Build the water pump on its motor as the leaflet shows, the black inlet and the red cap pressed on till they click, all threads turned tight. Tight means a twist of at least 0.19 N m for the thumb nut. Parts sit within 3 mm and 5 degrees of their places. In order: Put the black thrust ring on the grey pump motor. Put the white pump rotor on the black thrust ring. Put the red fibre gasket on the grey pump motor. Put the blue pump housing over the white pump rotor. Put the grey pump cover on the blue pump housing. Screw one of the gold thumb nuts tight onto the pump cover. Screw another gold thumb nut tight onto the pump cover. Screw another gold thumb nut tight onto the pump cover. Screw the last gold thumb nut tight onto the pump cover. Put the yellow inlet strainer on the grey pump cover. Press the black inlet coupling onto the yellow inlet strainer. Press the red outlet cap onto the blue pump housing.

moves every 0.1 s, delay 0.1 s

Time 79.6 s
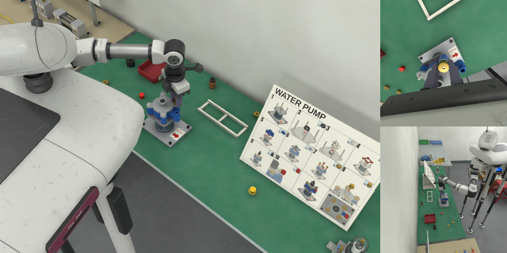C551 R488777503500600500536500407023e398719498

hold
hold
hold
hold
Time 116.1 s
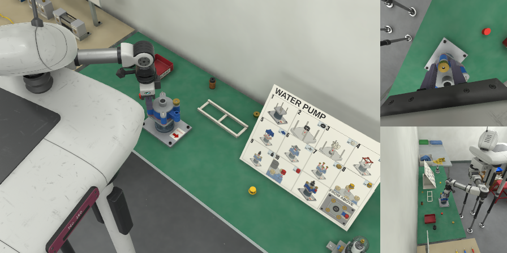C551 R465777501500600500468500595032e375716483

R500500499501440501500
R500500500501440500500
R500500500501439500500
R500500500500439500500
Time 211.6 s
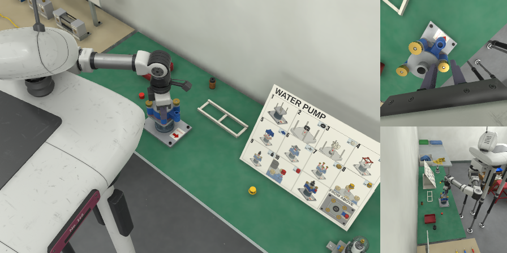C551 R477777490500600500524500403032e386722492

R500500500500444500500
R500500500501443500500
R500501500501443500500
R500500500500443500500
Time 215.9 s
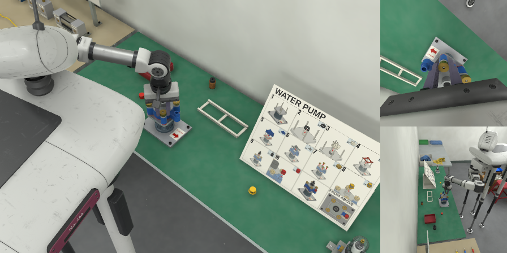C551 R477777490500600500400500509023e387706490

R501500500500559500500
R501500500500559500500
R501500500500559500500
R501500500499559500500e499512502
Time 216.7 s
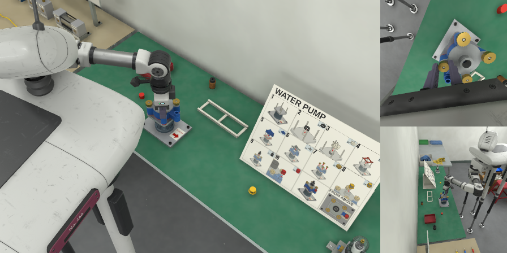C551 R477777490500600501513499599023e386714491

R501500500499558500500
R501500500499559500500
R501500499499559500500e499511501
R501500499499559500500
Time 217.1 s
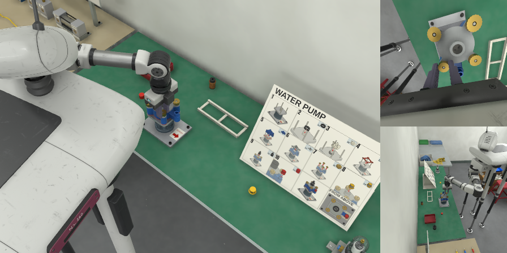C551 R477777490500600501580499559023e386717491

R501500499498559500500
R501500499499559501500
R501500499499559501500
R501500500499559500500
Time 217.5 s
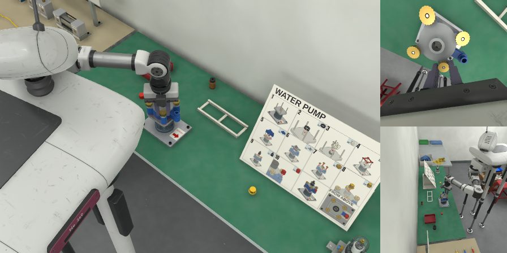C551 R477777490500600500600500493023e386719491

R501500500499556500500
R501500500500538500500
R500500499500518500500
hold
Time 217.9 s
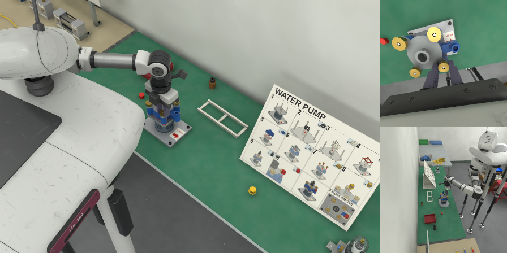C551 R477777490500600500571500429023e386721491

hold
R500500499500515500500
R500500499500529500500
R501500500499538500500e500506501
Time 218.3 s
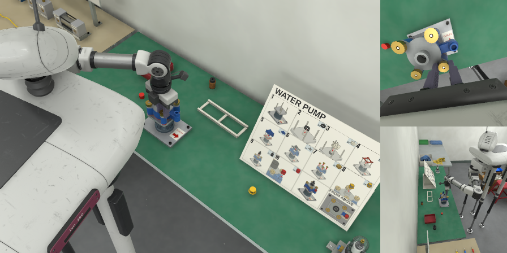C551 R477777490500600500561500421023e386721491

R501500500499536500500
R501500500500525500500
hold
R500500499500503500500
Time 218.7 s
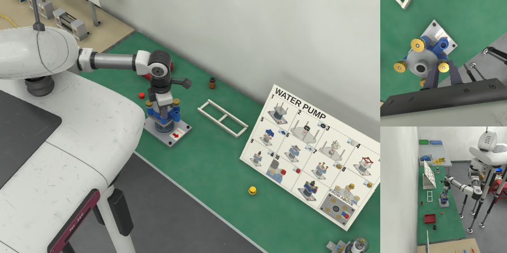C551 R477777490500600500526500403023e387723492

hold
hold
R500500500500500500510
R500500500500500500509
hold
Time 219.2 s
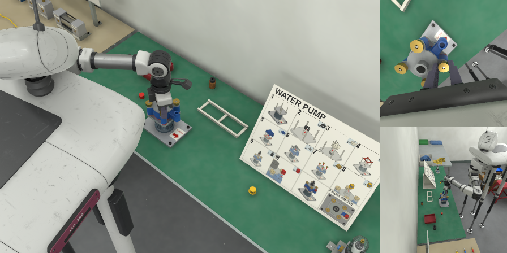C551 R477777490500600500525500403026e387723492

hold
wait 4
R500492500500500500506
R501485499
R507485494
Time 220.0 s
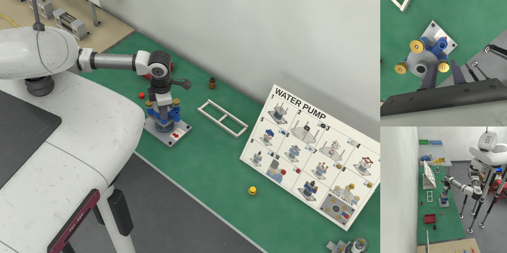C551 R477775490500600500525500403032e387721492

R516491486
R529496475
R539499467
R547502460
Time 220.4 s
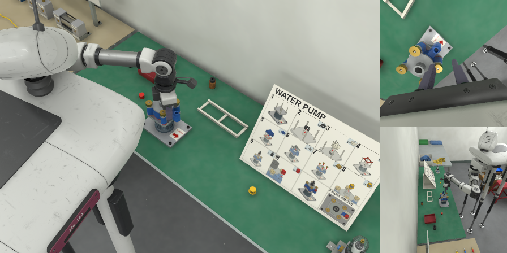C551 R485772483500600500525500403038e398718498

R550505457
R551509456
R550513457e573503512
R551519460e574509506
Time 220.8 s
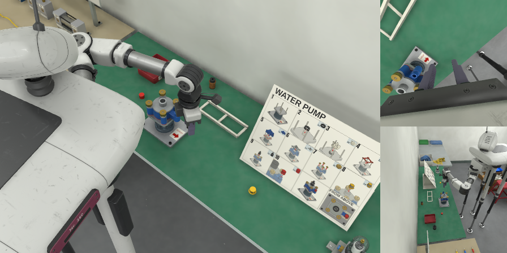C551 R505774466499600500525500403038e427717505

R551523462e573513500
R551524463
R552522463
R553521463
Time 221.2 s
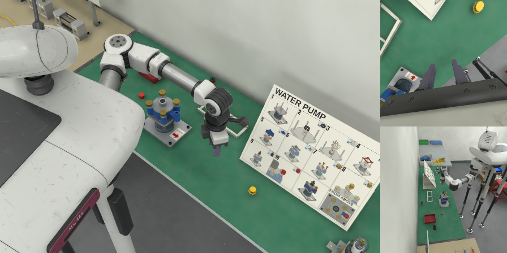C551 R525783451499600500525500403038e456722504

R552521464
R549521465
R544519469
R532517477
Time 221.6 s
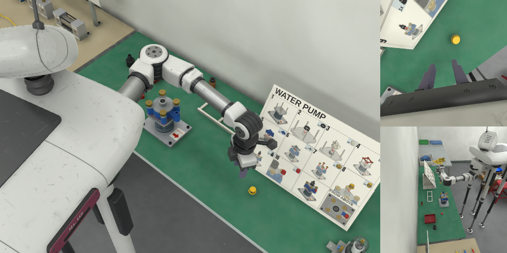C551 R543790438499600499525500403038e475725497

R521514486501500499500
R510508495
hold
R500500501
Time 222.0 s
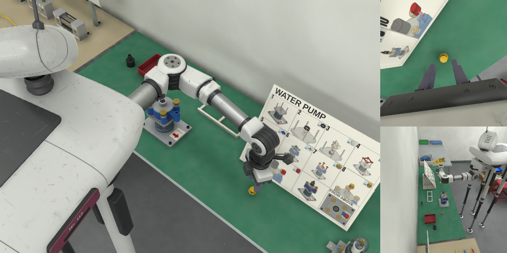C551 R553796431500600500525500403038e485728491

hold
hold
R499510500
R498520500
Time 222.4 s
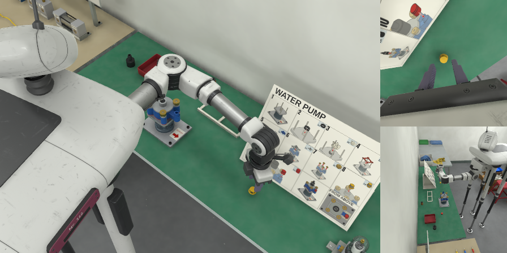C551 R553797431500600500525500403038e485728491

R498527500
R499525500
R500517500e500511499
R500508499e499508500
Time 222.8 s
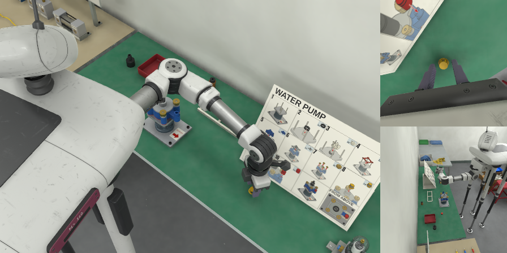C551 R552806431500600500525500403038e485733490

hold
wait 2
R500500500500500500478
hold
hold
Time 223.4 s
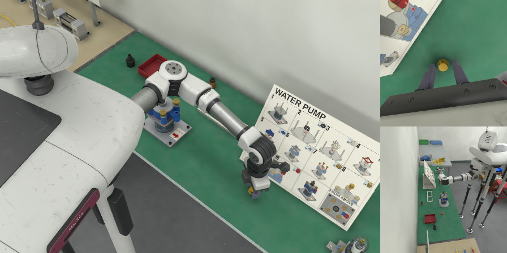C551 R552807431500600500525500403038e485734490

hold
hold
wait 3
R499493501
R498486502
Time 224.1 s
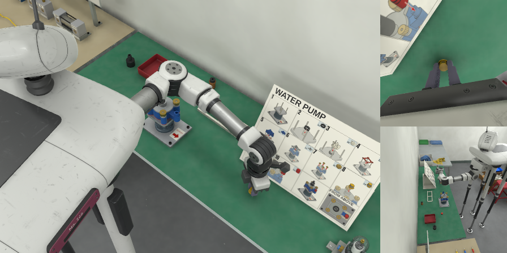C551 R552807431500600500525500403018e485734490

R492483509
R484483517
R473481528500498500500
R465477535499496500500
